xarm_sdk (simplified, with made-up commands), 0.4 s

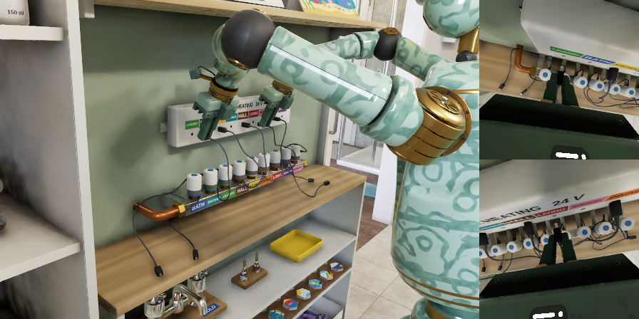R 615 -48 262, 42 0 -91, 0 -100 0, 13. L 613 211 264, 42 0 -91, 0 -100 0, 11. Base. Camera -116 923 515, 62 -73 -30, -75 -66 5
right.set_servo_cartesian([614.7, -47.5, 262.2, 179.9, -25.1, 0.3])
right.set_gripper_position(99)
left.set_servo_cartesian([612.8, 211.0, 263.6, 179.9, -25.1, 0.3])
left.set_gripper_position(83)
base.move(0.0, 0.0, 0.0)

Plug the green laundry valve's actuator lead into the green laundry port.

right.set_servo_cartesian([616.0, -48.6, 262.2, 179.8, -25.4, 0.2])
right.set_gripper_position(54)
left.set_servo_cartesian([612.5, 211.6, 263.1, 179.9, -25.2, 0.3])
left.set_gripper_position(45)
base.move(0.2, 0.0, 0.0)
